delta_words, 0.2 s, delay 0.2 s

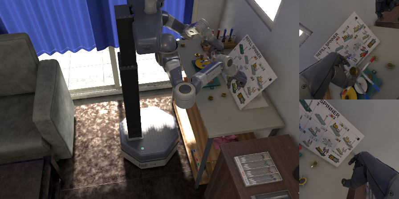R 467 1045 1012, 0 100 -1, 99 0 15, 34, tips 15 13 124, 16 80 126, 7 44 74, -10 41 65, -21 39 59. L 396 1044 1264, 0 100 0, -99 0 11, 26, tips 15 -19 125, 15 -75 126, 6 -44 74, -10 -40 66, -21 -39 60. Base. Camera 2069, -1 75 66, 100 2 0

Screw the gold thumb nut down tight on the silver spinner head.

R down 1 near 1 tipaway 0 open 1t500500500i500500500m500500500l500500500 L right 2 up 6 near 5 tipaway 0 close 1t500500500i500500500m500500500r500500500l499500499 B500500500
